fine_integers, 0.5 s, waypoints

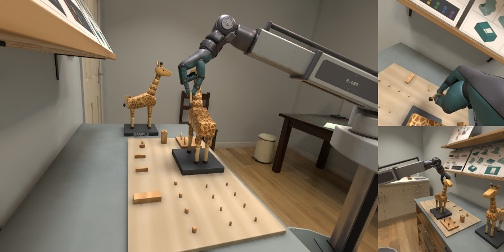R 762 135 287, -10 16 -98, 95 30 -5, 0, tips 16 41 121, 17 57 121, 7 33 70, -8 29 64, -17 31 56. Camera 732 745 354, 4 -96 -28, -99 -7 10
76165,13477,28654,-17624,-23793,-1048,0,1559,4099,12143,1694,5690,12111,680,3256,7035,-769,2883,6410,-1688,3109,5615

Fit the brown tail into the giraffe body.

72580,16033,22254,-16539,-23292,2014,0,1866,5318,11633,1861,4550,11734,676,3235,7075,-789,2909,6302,-1644,3109,5674
